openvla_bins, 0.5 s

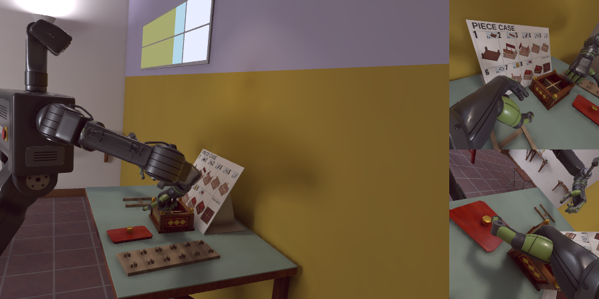R -224 257 1284, -11 98 19, -68 -21 70, 0, tips 105 45 65, 19 37 69, 6 37 70, -10 40 66, -22 39 60. L -346 125 1558, 4 81 -59, -99 -4 -13, 34, tips 15 -22 125, 23 -71 126, 6 -71 126, -10 -40 66, -22 -39 60. Base. Camera 535, 10 -98 -15

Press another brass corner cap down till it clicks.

147 99 131 128 128 128 1 128 128 128 129 126 126 128 127 128 128 128 128 128 128 128 128 128 129 128 128 128 91 128 128 128 128 128 128 128 128 128 128 128 128 128 128 128 128 128 128
